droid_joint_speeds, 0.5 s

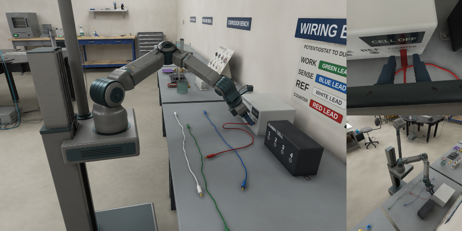R joints -41 70 -73 106 -67 -51 -73, 698 -69 912, 62 -6 -78, -11 -99 -1, 30. Torso joints 530. Base. Camera 140 -969 1375, 19 90 -40, 98 -21 -1

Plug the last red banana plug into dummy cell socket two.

[-0.22, -0.11, -0.15, 0.23, -0.24, 0.23, 0.49, 0.73, 0.001, 0.000, 0.000, 0.000]
